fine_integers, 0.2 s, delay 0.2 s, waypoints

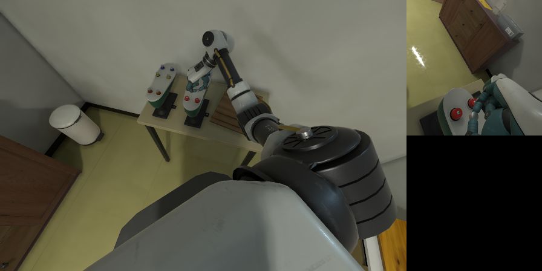R 510 -309 227, 1 0 -100, 28 96 0, 3, tips 18 34 106, 18 58 108, 6 45 63, -10 42 56, -22 41 51. Base. Head -33 61. Camera 47 -40 785, 40 -26 -88, -54 -84 0
50981,-30870,22695,4427,31048,66,314,1773,3372,10589,1846,5847,10792,623,4524,6310,-1029,4208,5643,-2171,4131,5110,0,0,0,-5756,10668

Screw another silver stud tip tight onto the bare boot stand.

53494,-26058,21509,2052,31334,39,0,1779,3726,10347,1930,5341,10475,626,4444,6375,-957,4157,5699,-2097,4047,5162,24,-28,1,-5718,10656
